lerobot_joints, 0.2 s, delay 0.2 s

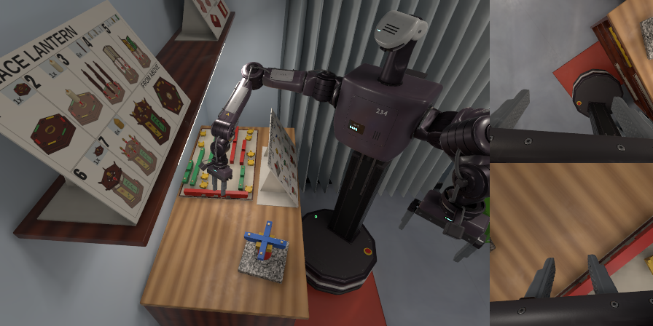R joints 101 64 -123 87 -49 6 -67, 542 -397 913, 28 14 -95, 5 -99 -13, 43. L joints 158 37 -148 95 -82 47 124, 458 305 1234, 0 1 -100, 0 -100 -1, 110. Torso joints 772. Base. Camera 981 235 1806, -50 -52 -69, -70 71 -3
{"right_j1.pos": 100.9, "right_j2.pos": 64.4, "right_j3.pos": -123.2, "right_j4.pos": 87.4, "right_j5.pos": -49.1, "right_j6.pos": 6.2, "right_j7.pos": -67.0, "right_grip.pos": 39, "left_j1.pos": 157.5, "left_j2.pos": 37.1, "left_j3.pos": -148.1, "left_j4.pos": 94.7, "left_j5.pos": -82.4, "left_j6.pos": 47.4, "left_j7.pos": 123.7, "left_grip.pos": 100, "t1.pos": 772.0, "forward.pos": 0.0, "left.pos": 0.0, "turn_left.pos": 0.0}

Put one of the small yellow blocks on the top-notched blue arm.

{"right_j1.pos": 96.7, "right_j2.pos": 72.3, "right_j3.pos": -121.8, "right_j4.pos": 79.4, "right_j5.pos": -43.8, "right_j6.pos": 12.5, "right_j7.pos": -96.4, "right_grip.pos": 39, "left_j1.pos": 157.5, "left_j2.pos": 37.0, "left_j3.pos": -148.2, "left_j4.pos": 94.4, "left_j5.pos": -82.6, "left_j6.pos": 47.6, "left_j7.pos": 123.5, "left_grip.pos": 100, "t1.pos": 770.5, "forward.pos": 0.0, "left.pos": -0.1, "turn_left.pos": 0.0}
